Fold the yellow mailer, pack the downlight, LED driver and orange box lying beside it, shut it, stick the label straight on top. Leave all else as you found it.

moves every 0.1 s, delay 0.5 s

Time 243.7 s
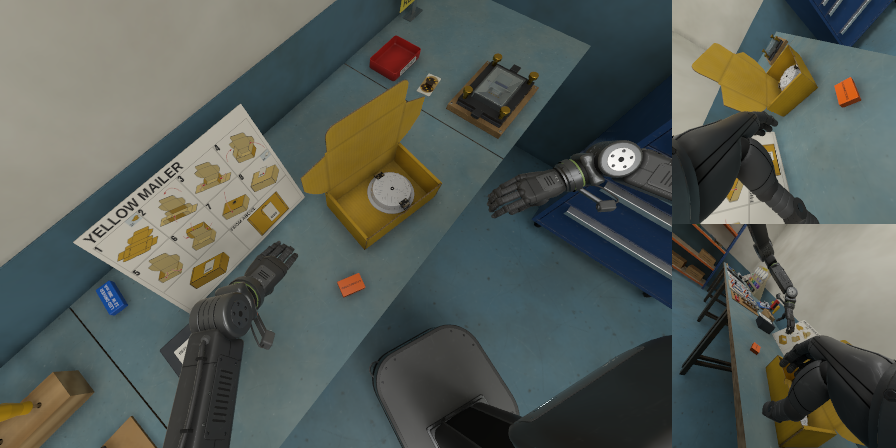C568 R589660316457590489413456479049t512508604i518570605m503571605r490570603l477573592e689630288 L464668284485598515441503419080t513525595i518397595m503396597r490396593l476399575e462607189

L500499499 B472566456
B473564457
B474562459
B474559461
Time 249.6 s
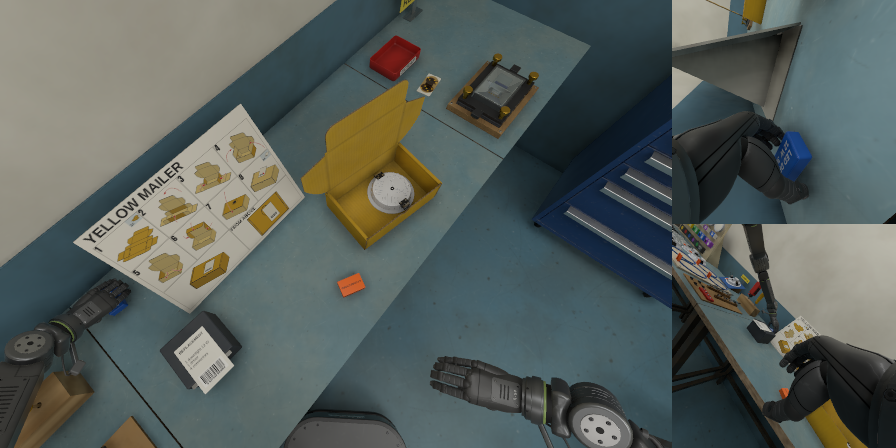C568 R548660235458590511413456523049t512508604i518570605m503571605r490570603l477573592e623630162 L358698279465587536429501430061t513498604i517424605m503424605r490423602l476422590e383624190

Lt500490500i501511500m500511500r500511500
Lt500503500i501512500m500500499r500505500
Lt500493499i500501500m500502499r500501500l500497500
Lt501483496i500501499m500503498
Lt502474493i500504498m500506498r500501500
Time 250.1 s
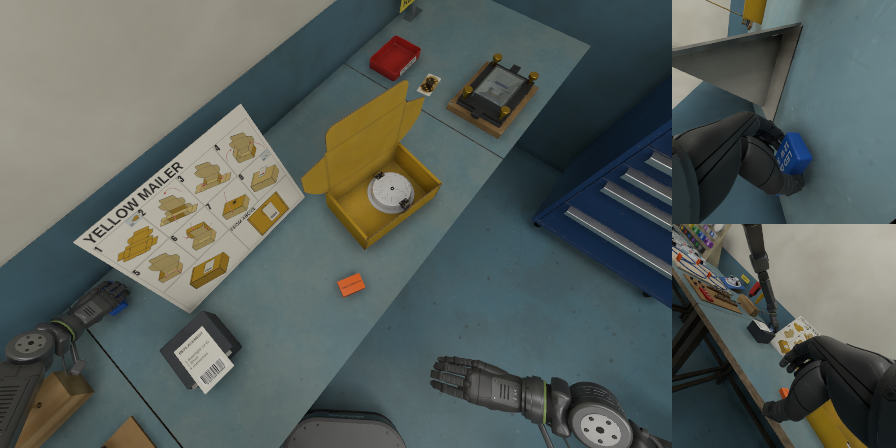C568 R549660235457590511413456523049t512508604i518570605m503571605r490570603l477573592e623630162 L358698279465587536429501430041t513487604i517431605m503434606r490434602l477437592e383624190

Lt501478494i500506498r500503499
Lt501478495i500511499m500511498l500503500
Lt500479495i500511499
L501498499
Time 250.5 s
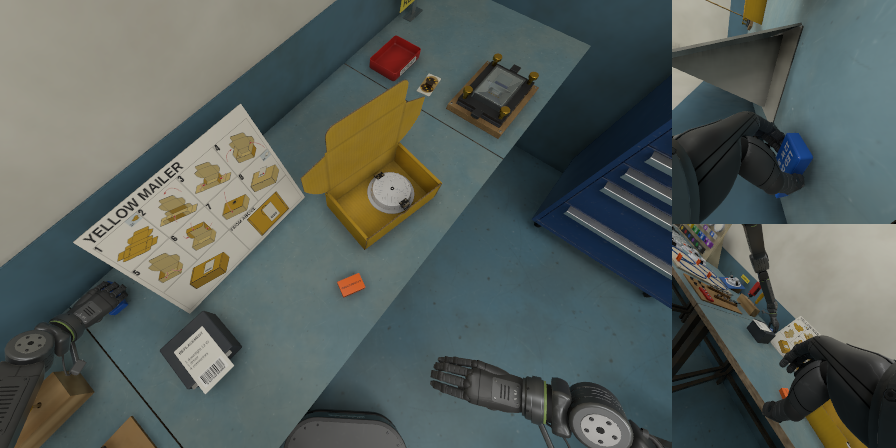C568 R549660235457590511413456523049t512508604i518570605m503571605r490570603l477573592e623630162 L358698279465587536429501430037t513486605i517437606m503437605r490439603l477440592e383624190

L500495499
L501483499
L502467498499500500500t499485497i500507499m501508498r500501500
L509457492497501498500
L521456481493503494500
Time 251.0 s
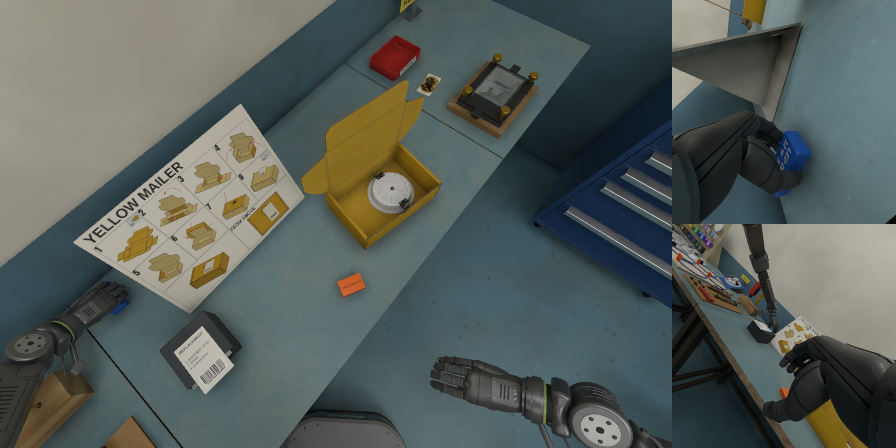C568 R549660235457590511413456523049t512508604i518570605m503571605r490570603l477573592e623630162 L358698279465586536429501430035t514483604i517436605m503436606r489439602l477440592e383624190

L533461471490505491500t499482496i500508499m500509498
L542466464487507489500t500480495i500509498m500510497
L547471461485507488500t500477494i500510498r501502500
L549473461484508487500
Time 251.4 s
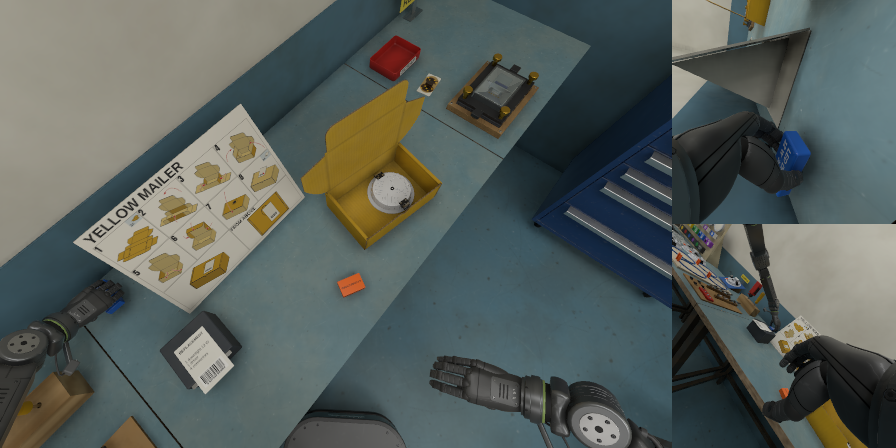C568 R548660235458590511413456523049t512508604i518570605m503571605r490570603l477573592e623630162 L358692279465587535429500430035t513484604i517436605m503436606r489440602l477441592e381621188

L552475465486508488500
L556476472488509489500
L560480482491509492500
L563484493495510494500
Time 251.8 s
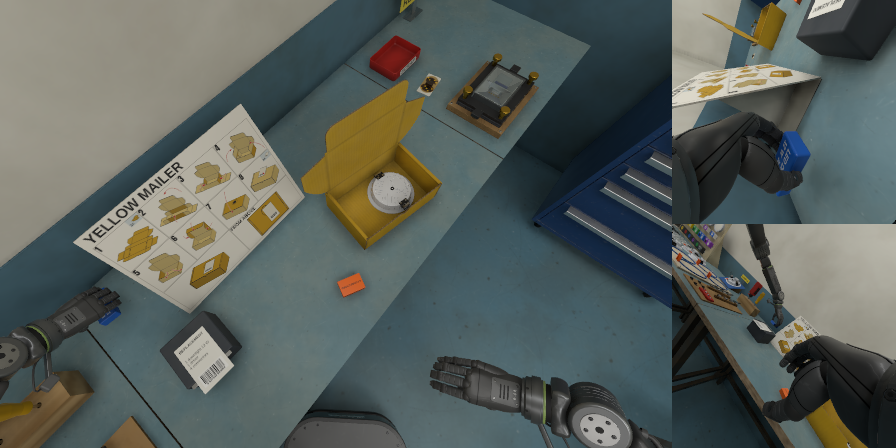C568 R548660235458590511413456523049t512508604i518570605m503571605r490570603l477573592e623630162 L369680269476593527425499434035t513484604i517436605m503436606r489439602l477441592e375609179

L563489505499510497500
L563493514503509499500
L561495520505509501500
L560497523507509501500
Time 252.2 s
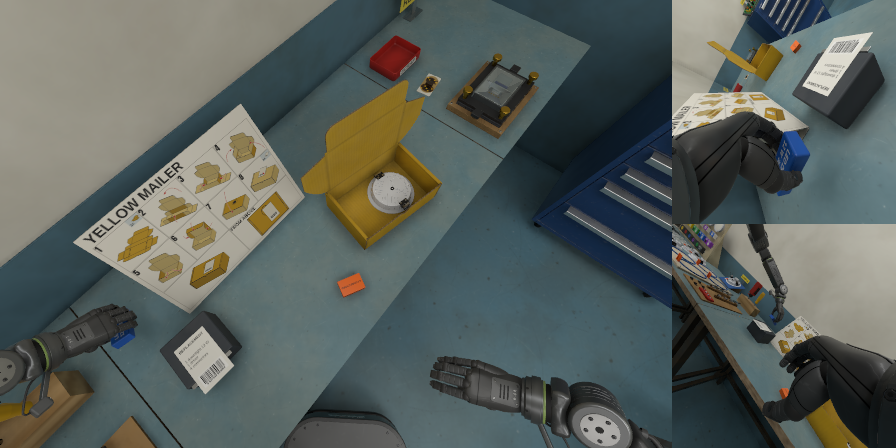C568 R548660235458590511413456523049t512508604i518570605m503571605r490570603l477573592e623630162 L387672258490598514419500441035t513483604i517436605m503436606r490439602l477441592e372603171

L550497519506507501500
L531498512
hold
L503499500501501500500
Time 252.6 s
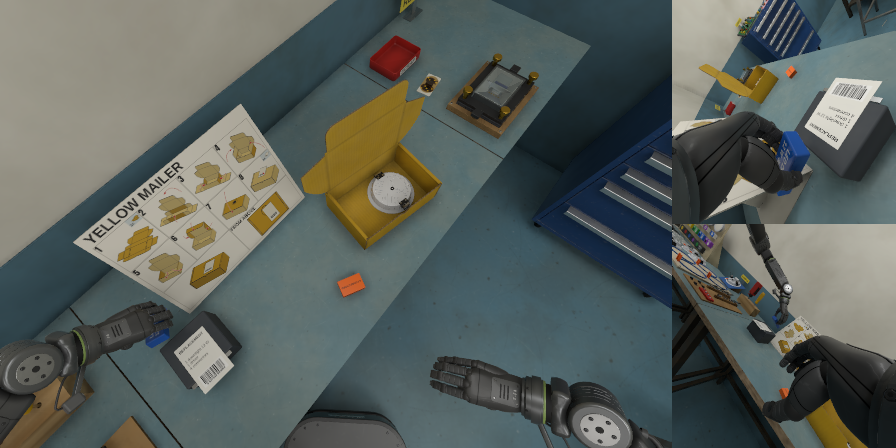C568 R548660235458590511413456523049t512508604i518570605m503571605r490570603l477573592e623630162 L408668261494599514413502450035t513483604i517436605m503436606r490439602l477441592e373604175

hold
hold
hold
B502496503
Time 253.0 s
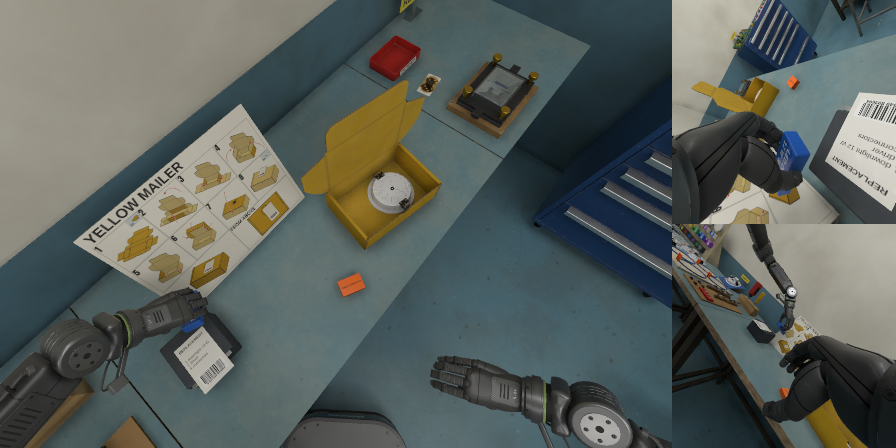C568 R549660235457590511413456523049t512508604i518570605m503571605r490570603l477573592e623630162 L423668267494598520410503457035t513483604i517436605m503436606r490439602l477441592e376608183

B505490507
B508483513
B511477518
L503498500 B515470523
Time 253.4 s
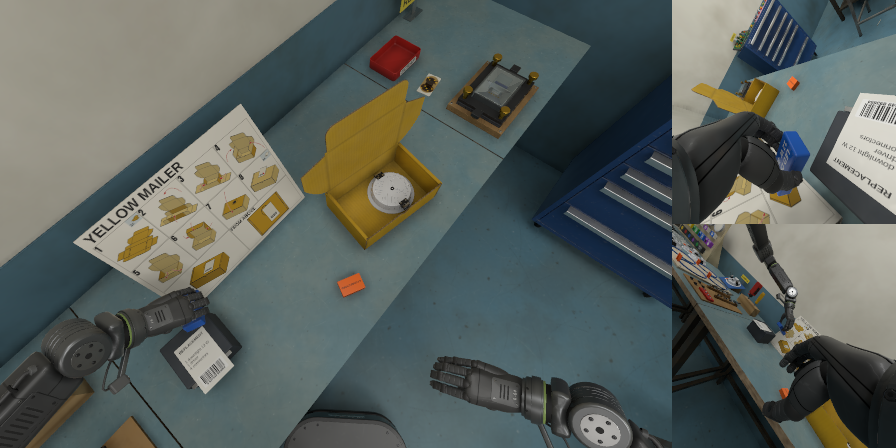C568 R548660235458590511413456523049t512508604i518570605m503571605r490570603l477573592e623630162 L423668267494598520409503458035t513483604i517436605m503436606r490439602l477441592e376609184

B518463528
Lt499485496i500506499m501509497r500501500 B521458532
B524453536
B526448540
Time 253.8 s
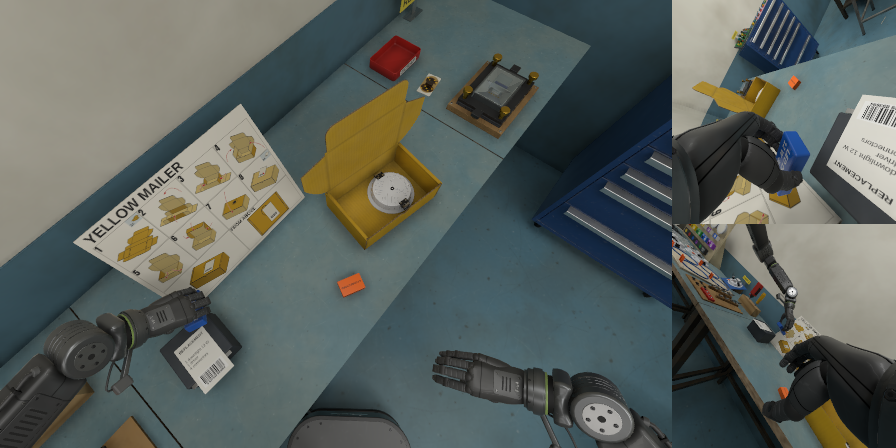C568 R550660238457590510412456521049t512508604i518570605m503571605r490570603l477573592e626630166 L424668267493598520411503455035t513483604i517436605m503436606r490439602l477441592e379609183

B528444543
B530441546
B532439548
B533437549
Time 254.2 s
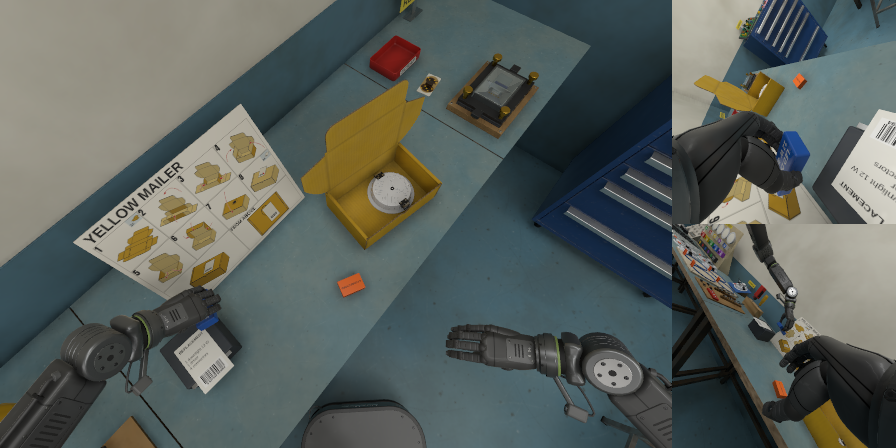C568 R558660250457590506411456513049t512508604i518570605m503571605r490570603l477573592e638630183 L430668268492598519415503448035t513484604i517436605m503436606r490439602l477441592e391609180

B534436550
B534435551
B534435550
Lt501484497 B533436549
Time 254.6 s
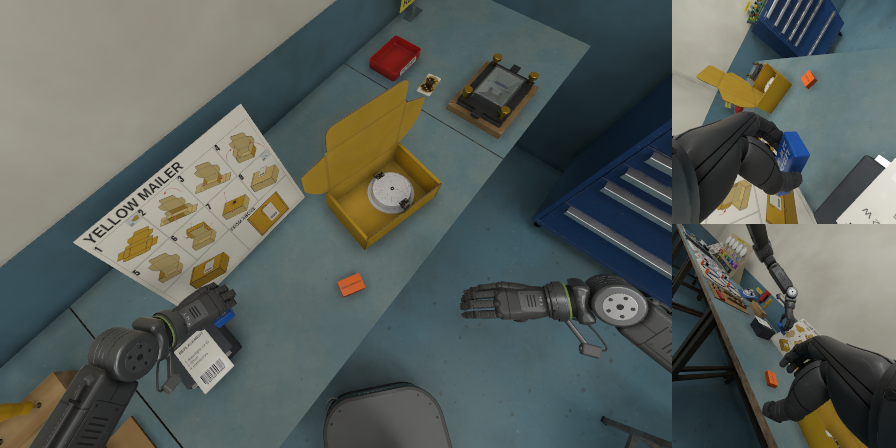C568 R568660268456590500410456501049t512508604i518570605m503571605r490570603l477573592e655630212 L438668269489598518422503437035t512484604i517436605m504436606r490440602l477441592e410609178

B532439548
B531441546
B529444543
B527448541
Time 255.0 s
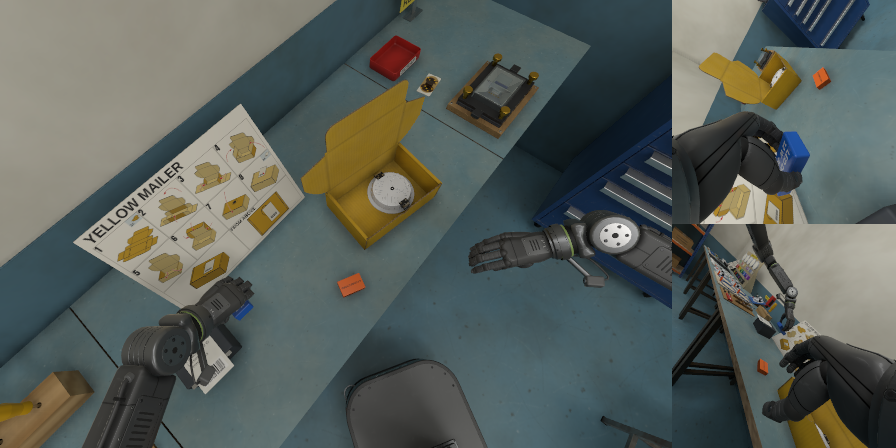C568 R575660291457590494411456488049t512508604i518570605m503571605r490570603l477573592e670630248 L447668273487598516433503426035t512484604i517436605m504436606r490440602l477441592e433609178

B524453537
B521457533
B518463528
B515469524
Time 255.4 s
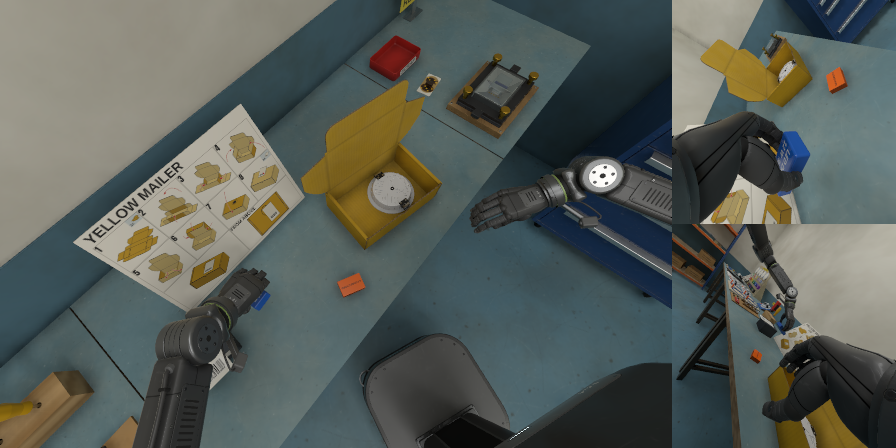C568 R579660313458590488414456476049t512508604i518570605m503571605r490570603l477573592e679630284 L455668277484598514444503418035t513484604i517436605m504436606r490440602l477441592e454609181

B512475519
B509482514
B505489508
hold
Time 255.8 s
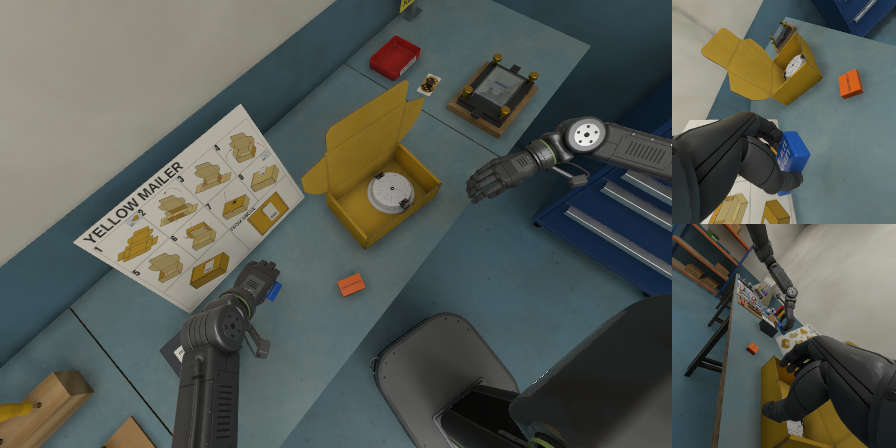C568 R580660330459590483417456467049t512508604i518570605m503571605r490570603l477573592e683630313 L461668281483598512453503412035t513484604i517436605m504436606r490440602l477441592e471609186

hold
hold
hold
hold
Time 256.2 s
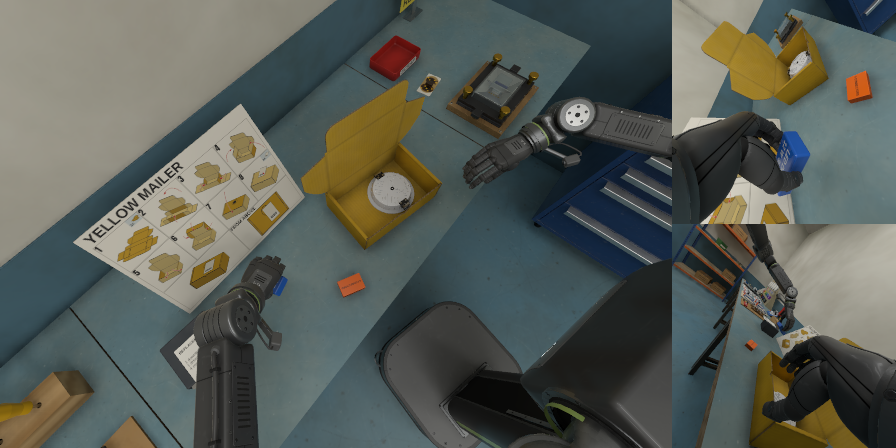C568 R580660339460590481419456462049t512508604i518570605m503571605r490570603l477573592e683630329 L463668283482598511457503410035t513484604i517436605m504436606r490440602l477441592e479609189

hold
hold
hold
L503499502
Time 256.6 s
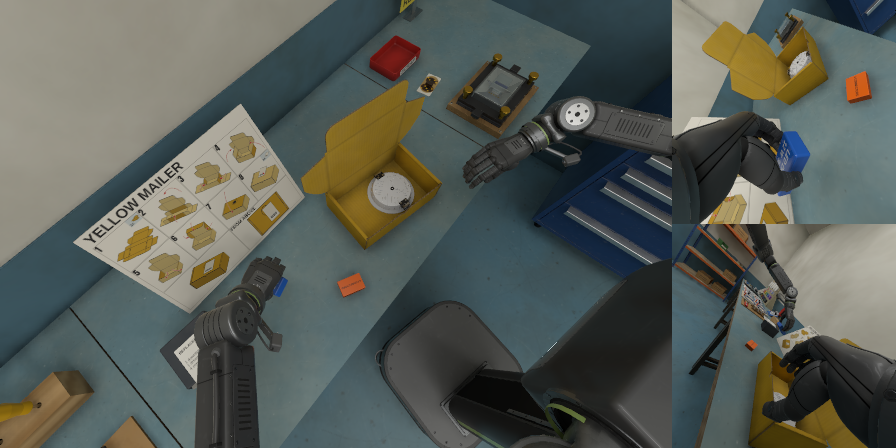C568 R580660338461590481419456462049t512508604i518570605m503571605r490570603l477573592e683630330 L463668283482598512457503410035t513484604i517436605m504436606r490440602l477441592e480609189

L515499517501504501500
L530500534501508502500
L541500547501511503500
L546500552501511503500
L547499552502511503500
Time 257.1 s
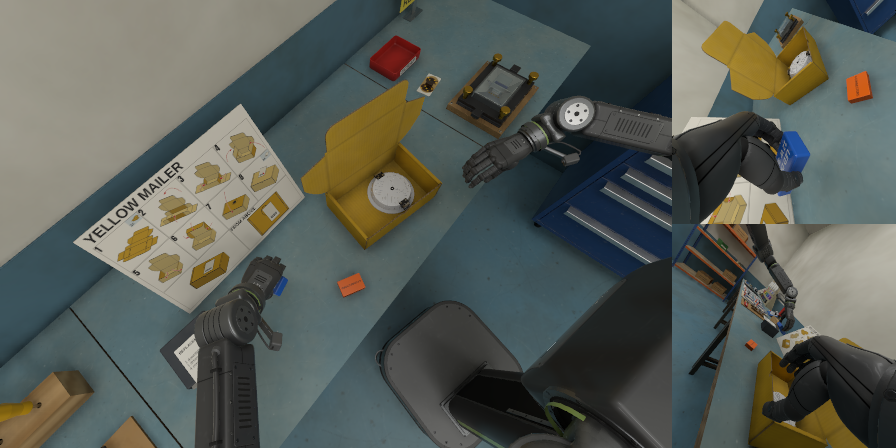C568 R580660339460590481419456462049t512508604i518570605m503571605r490570603l477573592e683630330 L463668283482598512457503410035t513484604i517436605m504436606r490440602l477441592e480609189

L547499550502512503500t500481496i500507499m500509497r500502500e497511549
L547500548502512503500t500479495i499508499m500510497e499509550
L546502546502512503500t501477494i499509499m500511497
L547503545502511503500r501503499
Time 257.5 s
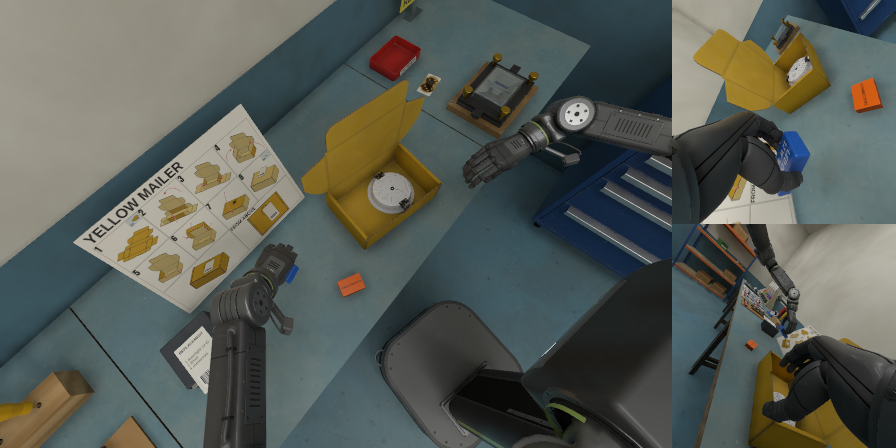C568 R580660339461590481418456462049t512508604i518570605m503571605r490570603l477573592e683630330 L470668292482597513451503413035t513484604i517436605m504436606r490440602l477441592e479611196

L547504543502511503500
L547504542502510502500t500478494i500510498m500511496
L547505540502510502500
L545508539502510502500
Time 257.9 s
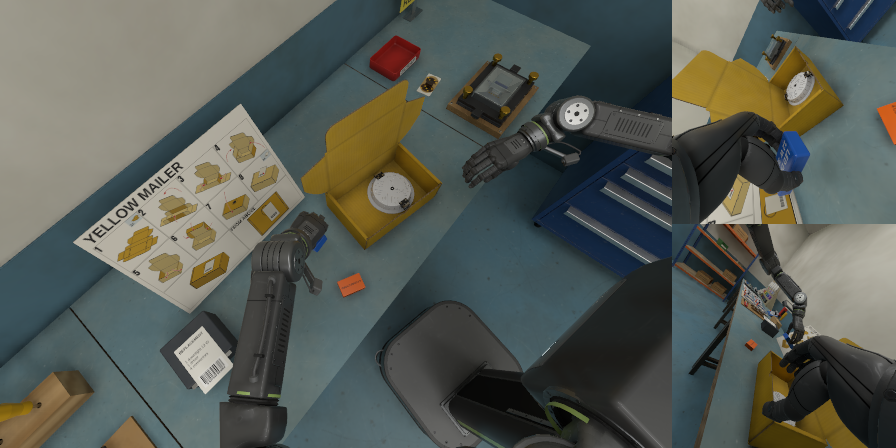C568 R580660339460590481418456462049t512508604i518570605m503571605r490570603l477573592e683630330 L486668310480597517440502420035t513484604i517436605m504436606r490440602l477441592e477616212

L540512538502510503500e519508546
L526523531
L511534522501504501500
L501544512
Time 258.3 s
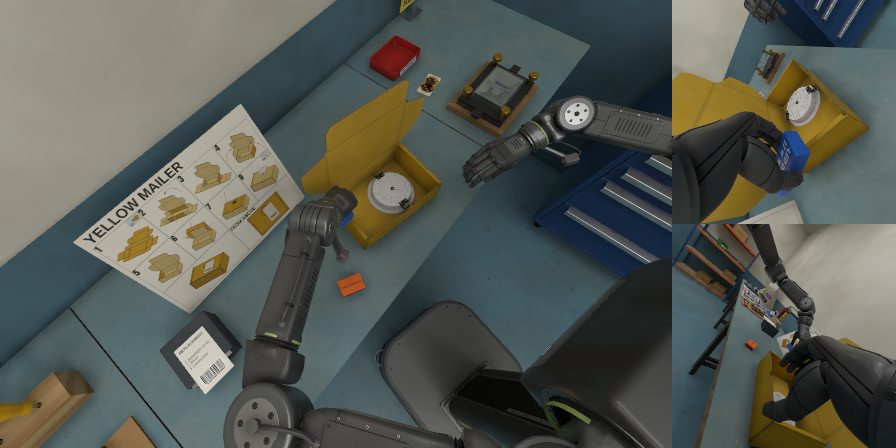C568 R580660339460590481418456462049t512508604i518570605m503571605r490570603l477573592e683630330 L501670326480596521430501429035t514484604i517436605m503437606r490440602l477441592e479619228

L496546506
L496543502
L498536501
L499528500t498477494i500509499r500502500
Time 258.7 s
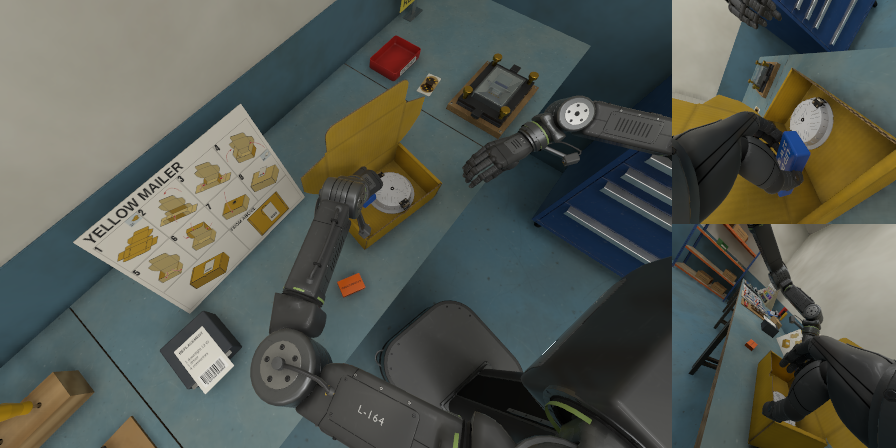C568 R580660339460590481419456462049t512508604i518570605m503571605r490570603l477573592e683630330 L514674339480595525423500437034t514484604i517436605m503437605r490440602l477441592e485623244

L499520500
L499512498t498481495i500507499m501510497r500501500
Lt498478494i500509498
Lt499477494r501500501
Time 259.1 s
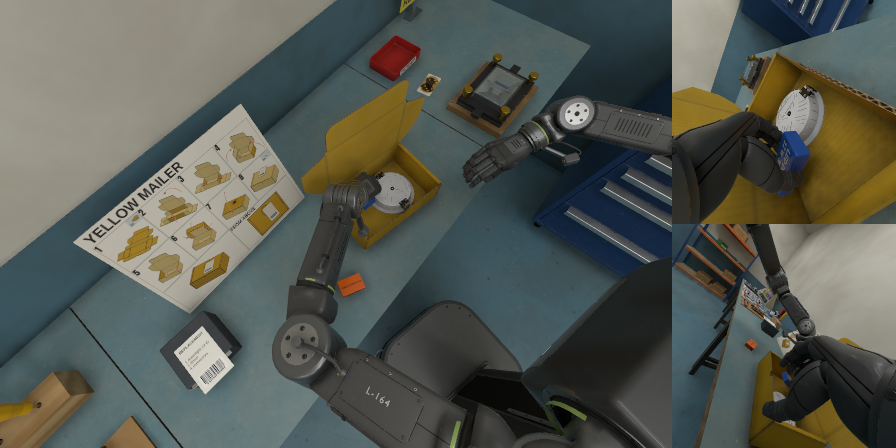C568 R580660339460590481419456462049t512508604i518570605m503571605r490570603l477573592e683630330 L514689343480595525422500438034t514484604i517436605m503437605r490440602l477441592e490630248

L498503499
Lm500511496
hold
hold
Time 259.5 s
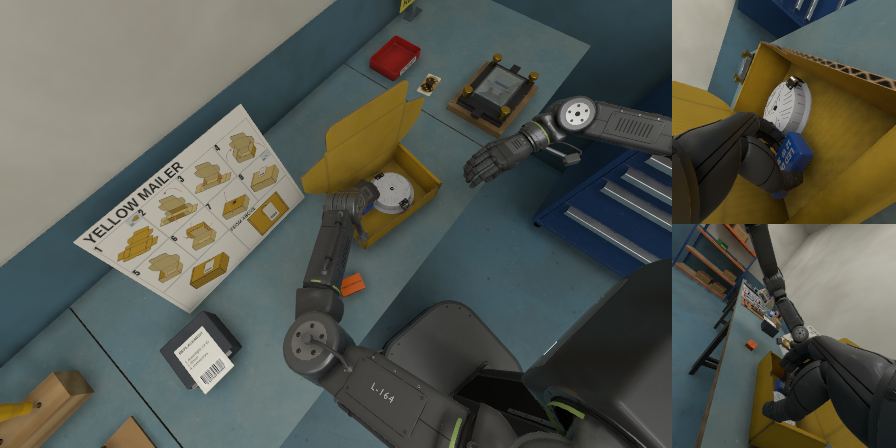C568 R580660339460590481419456462049t512508604i518570605m503571605r490570603l477573592e683630330 L514696343480594526422501438035t513484604i517436606m503437605r490440601l477441592e493634249

hold
Lt500488498i500504500m500506499r500500501
Lt501500500i500499500m501500500r500501500
Lt500501500m500499500r500499500l500499500
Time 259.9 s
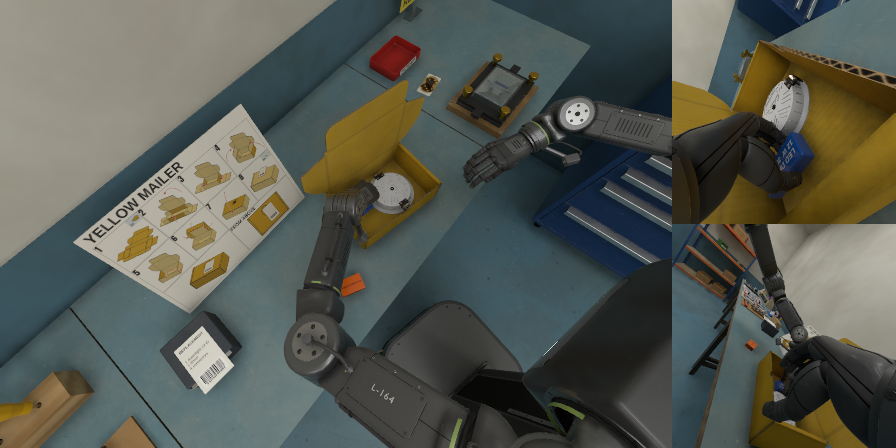C568 R580660339460590481419456462049t512508604i518570605m503571605r490570603l477573592e683630330 L514696343480594527422501438035t512484604i517436605m504437606r490439601l477441592e493634249

Lt500501500i500498500m500498500r500498500l500498500
Lt499501500i500498500m500498500r500496501l500497500
Lt500502500i500497500m500497500r500495501l500496500
Lt500508500i500494500m500494500r500490501l500490500
Lt500506500i500496500m500496500r500489502
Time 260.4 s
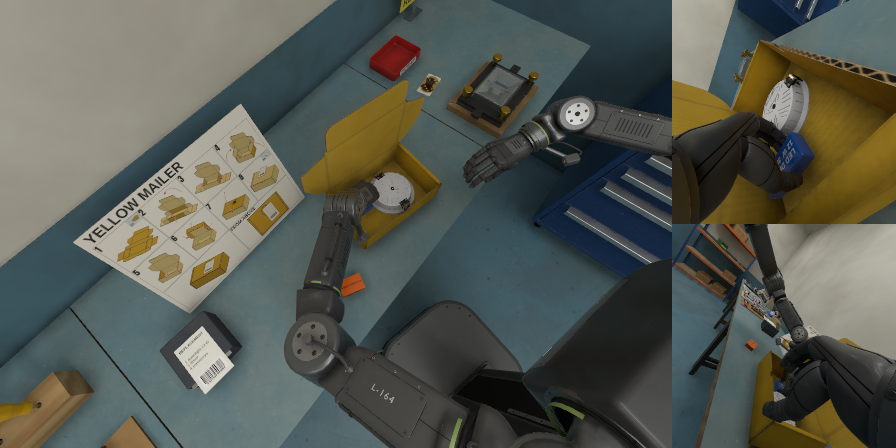C568 R580660339460590481419456462049t512508604i518570605m503571605r490570603l477573592e683630330 L514697344480594527422501438037t513485605i517435606m504436606r490440601l477441592e493634249

Lr500489502l501494500
Lm500499499l500496500
L500499498i501499500r499500500
L500496498r500503500
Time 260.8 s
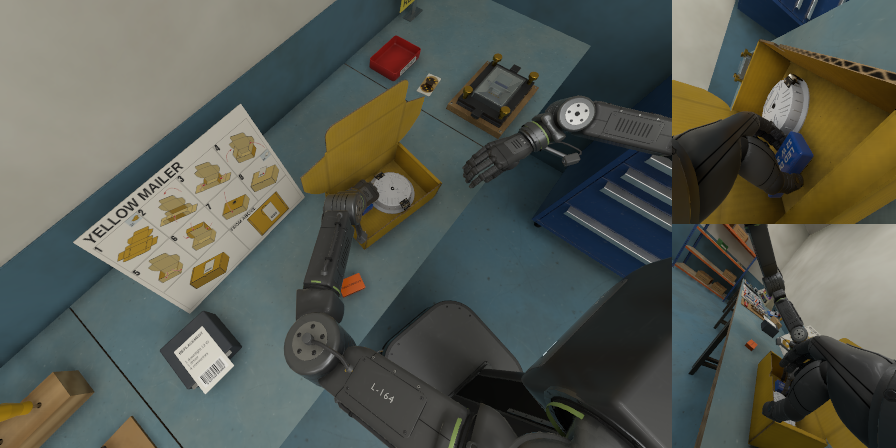C568 R580660339460590481419456462049t512508604i518570605m503571605r490570603l477573592e683630330 L514697343480594526422501438042t512487605i517433606m504433606r490437600l477437592e493634249

L500486498t500499500
L501470497r500502500e490483498
L502457496499500500500
L503450494497500498500
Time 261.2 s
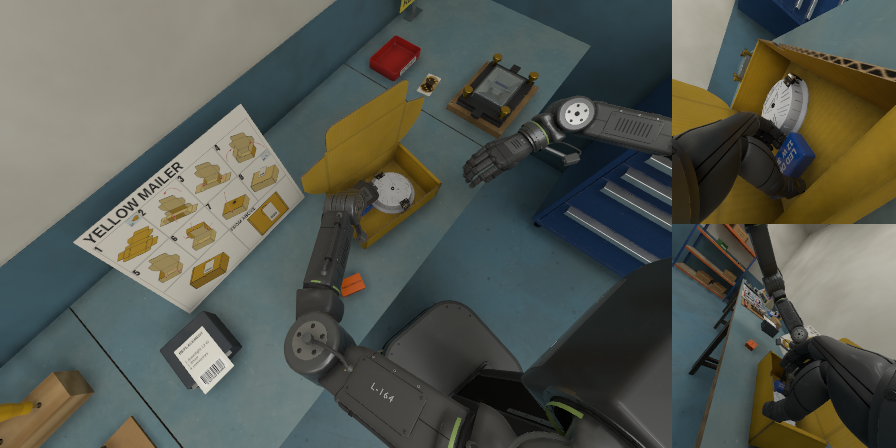C568 R580660339460590481419456462049t512508604i518570605m503571605r490570603l477573592e683630330 L514697343480595526422501438050t512493605i517430605m504430605r490425602l477428592e493634249

L504452493494500495500
L505458491490500492500
L504469485489496491500
L500481476492489492500
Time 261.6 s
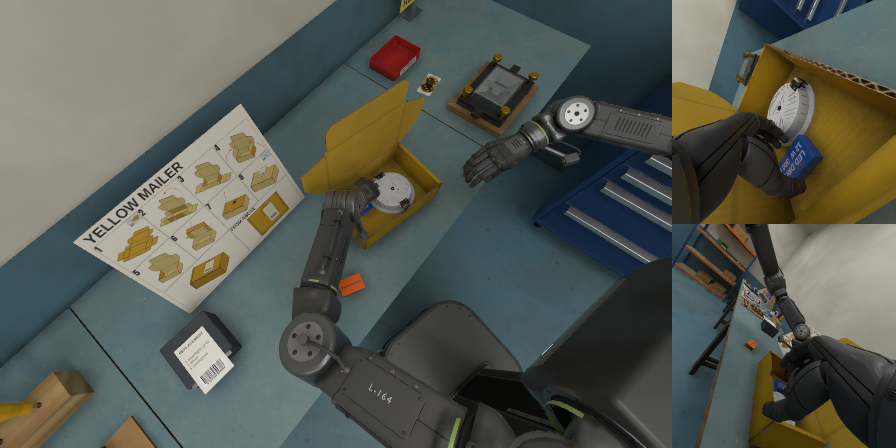C568 R580660339460590481419456462049t512508604i518570605m503571605r490570603l477573592e683630330 L514691343480595526422500438050t512492605i518429605m504429605r490429602l477427592e492632248

L495491467496482494500
L492496462498478495500
L491498460499476496500
L490498461499476496500e486494459
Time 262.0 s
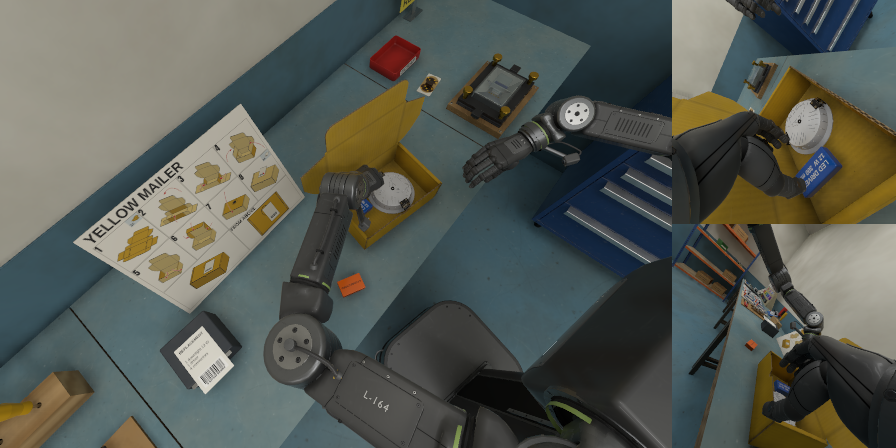C568 R580660339460590481419456462049t512508604i518570605m503571605r490570603l477573592e683630330 L516676341485597518422500438050t512492605i518429605m504429605r489429602l477427592e488625248

L491498461499476496500
L491498461499476496500
L491498461499476496500
L491498461499476496500
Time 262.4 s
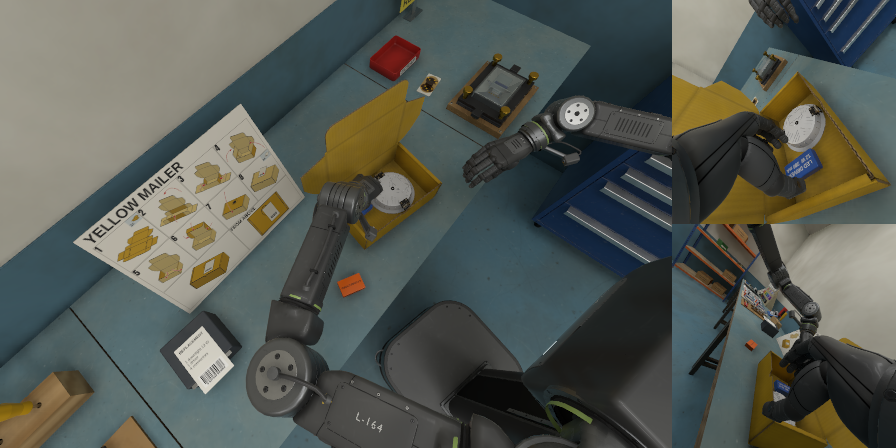C568 R580660339460590481419456462049t512508604i518570605m503571605r490570603l477573592e683630330 L514673330489599511436502423050t512492605i518429605m504429605r489429602l477427592e483622239

L491498461499476496500
L491498462498476497500
L492499462498476497500
L492502464498476497500
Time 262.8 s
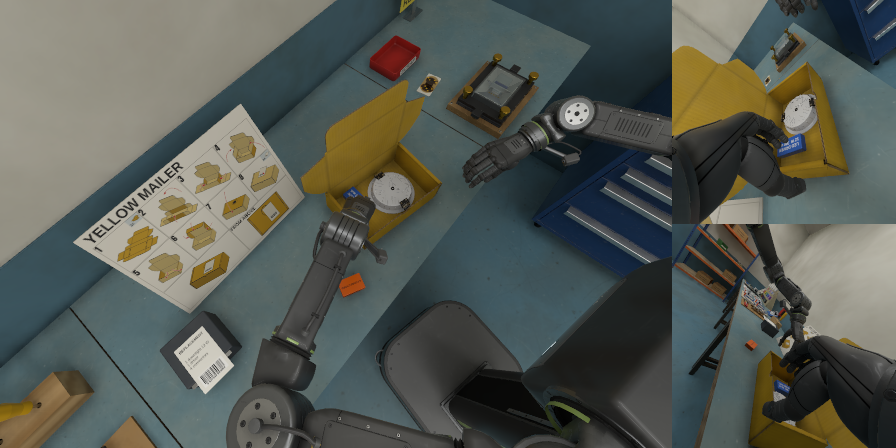C568 R580660339460590481419456462049t512508604i518570605m503571605r490570603l477573592e683630330 L511672317491599507460503408050t512492605i518429605m504429605r489429602l477427592e479620225

L494507467499476496500
L497515471499476496500
L500522476499476497500
L502529479499476497500
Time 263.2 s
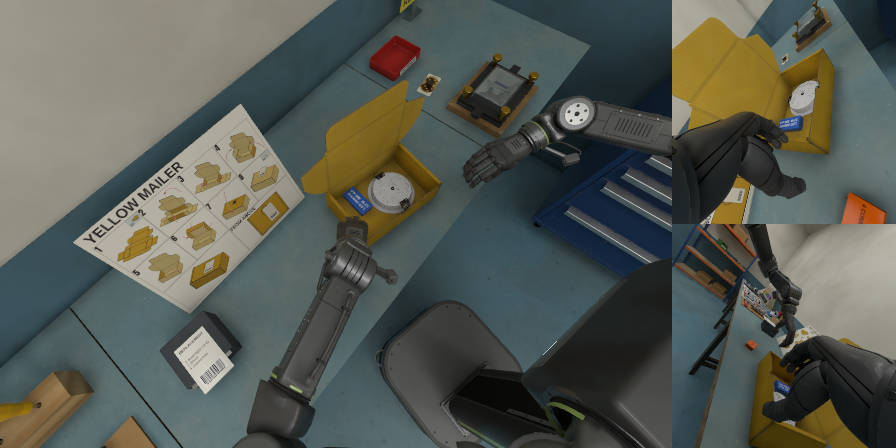C568 R580660339460590481419456462049t512508604i518570605m503571605r490570603l477573592e683630330 L508672304494600504487503401050t512492605i518429605m504429605r489429602l477427592e478620212

L503526484499480498500
L503517490499487498500
hold
hold
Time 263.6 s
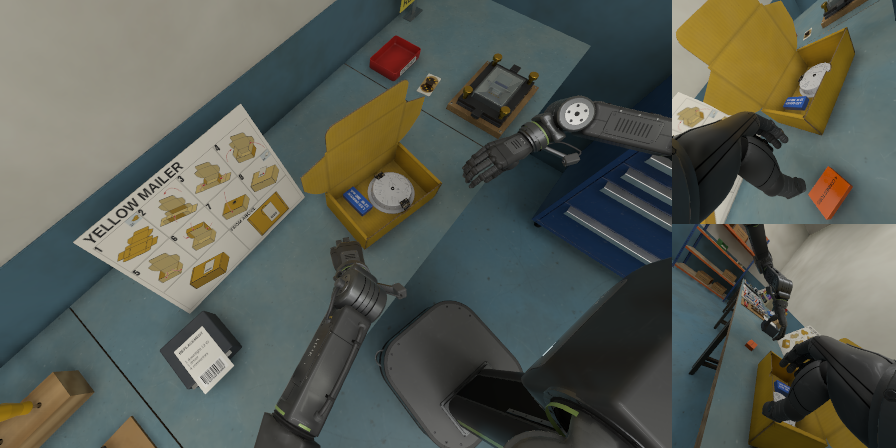C568 R580660339460590481419456462049t512508604i518570605m503571605r490570603l477573592e683630330 L506675293497600501516502401050t512492605i518429605m504429605r489429602l477427592e479621202

hold
hold
hold
hold
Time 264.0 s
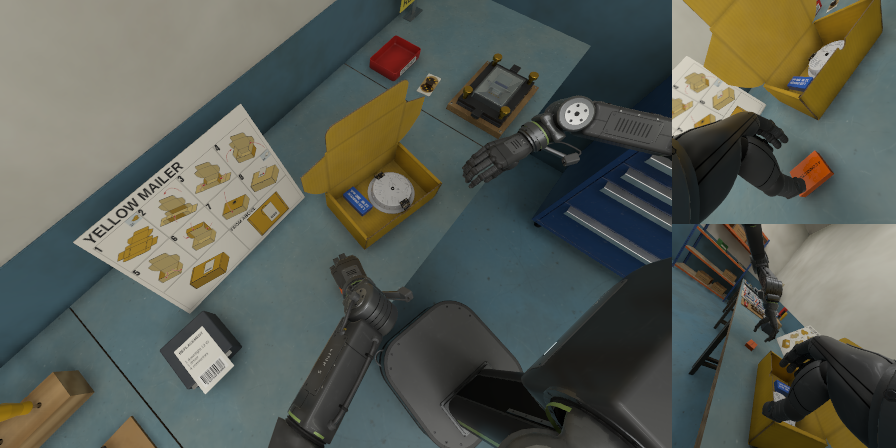C568 R580660339460590481419456462049t512508604i518570605m503571605r490570603l477573592e683630330 L507683289500600500536500407050t512492605i518429605m504429605r489429602l477427592e482625200

L499500499
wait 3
L500513498500499500500t500503500i500497500m500497500r500497500l501499500
L500526497500498500500t500506500i500494500m500494500r500494500l501497499
L500535497l500496499e505513503
L500535498l499496499e505513504
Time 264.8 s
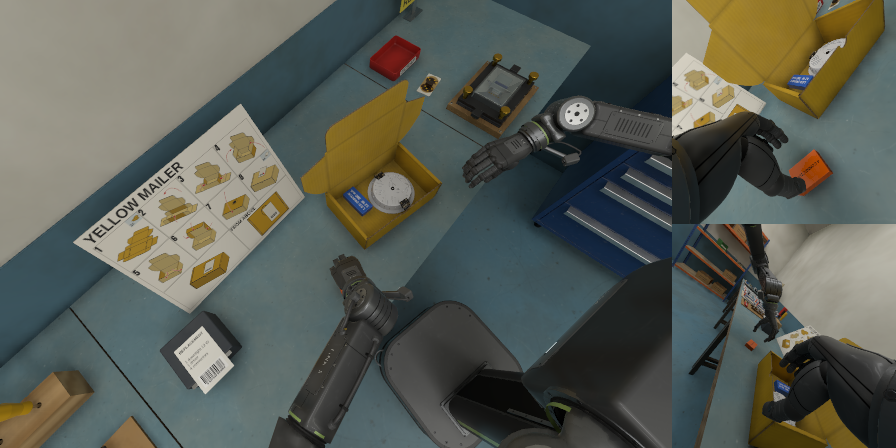C568 R580660339460590481419456462049t512508604i518570605m503571605r490570603l477573592e683630330 L507683288500600500537500407050t512492605i518429605m504429605r489429602l477427592e482626200

L500529499e504511504
L500521499e504510503
L501512499e502506502
Le501503501
hold
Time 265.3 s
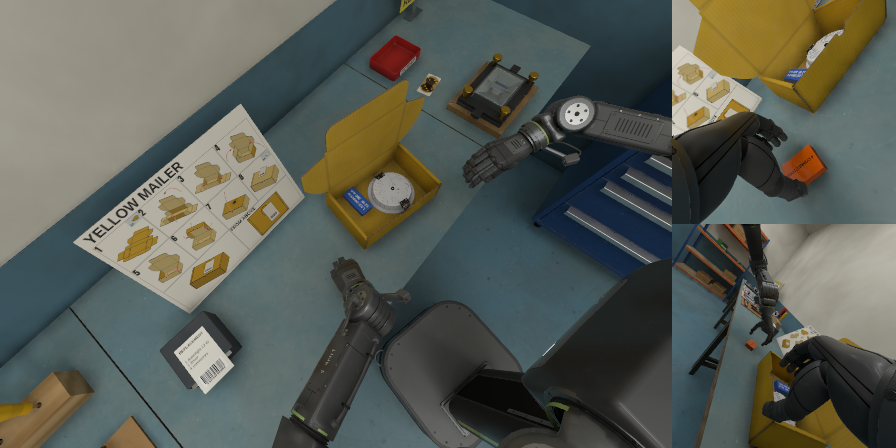C568 R580660339460590481419456462049t512508604i518570605m503571605r490570603l477573592e683630330 L507690288501600500538499408060t512496605i518424606m504424605r489424602l478424591e483628200

hold
Lt500498500i500502500m500503500r500503500l500503501
Lt500493500i500508500m500509500r500508500l500508501
Lt500489500i500511500m500512500r500512500l500511501
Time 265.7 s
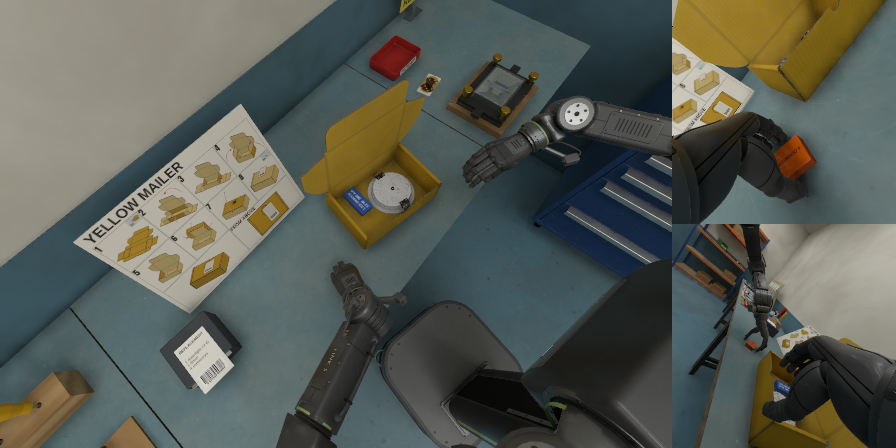C568 R580660339460590481419456462049t512508604i518570605m503571605r490570603l477573592e683630330 L507698288500600500538499408062t512498605i518423606m504423605r489423602l477422591e484632201

L500500499t500489500i500511500m500512500r500512500l500512500
Lt500490500i500512500m500512500r500512500l500512500
Lt500490500i500508500m500505500r500505500l500505500
Lt500501500i500501500m499500500r500505500l500504500
Lt500495499i500502499m500500499r500501500
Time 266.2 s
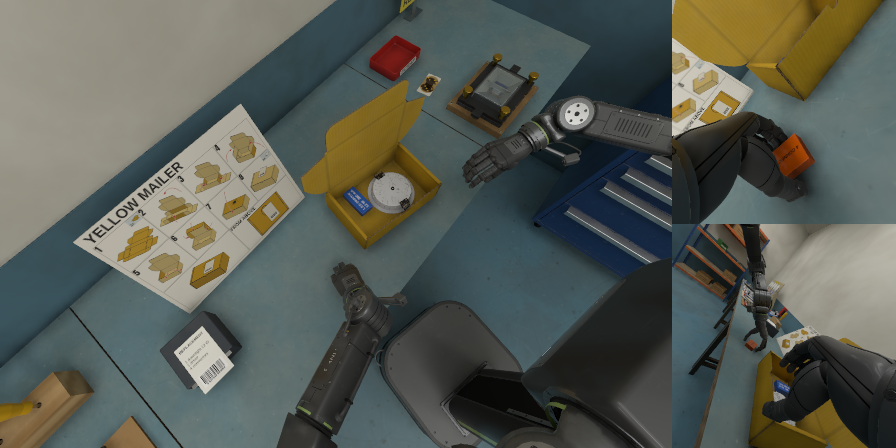C568 R580660339460590481419456462049t512508604i518570605m503571605r490570603l477573592e683630330 L507699288500600500538500408053t512494605i518428606m504428605r489428602l477427592e484632201

Lt501489498i500505499m500502499
Lt501483497i499508498m500504499r500502499
Lt501485497
Lt500484497i500510498m500506499l500503500
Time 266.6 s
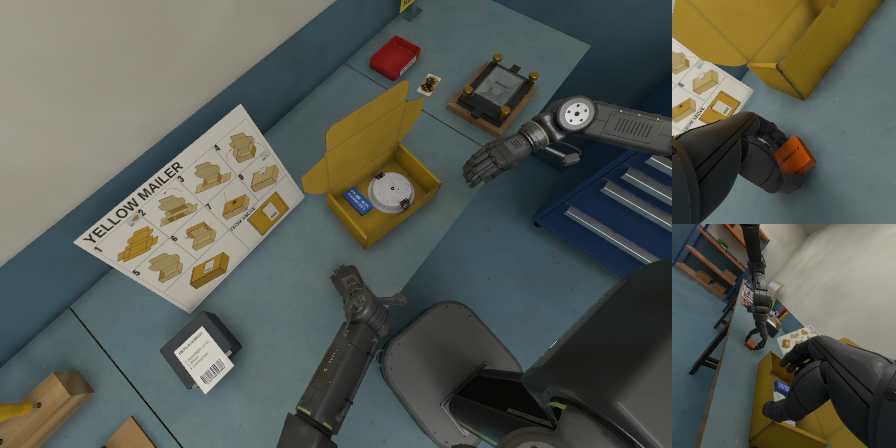C568 R580660339460590481419456462049t512508604i518570605m503571605r490570603l477573592e683630330 L507699288500600500538500408036t512487605i518438606m504438605r489439602l477439592e484632201

hold
L500495500
L500489500l500501500
L500473499
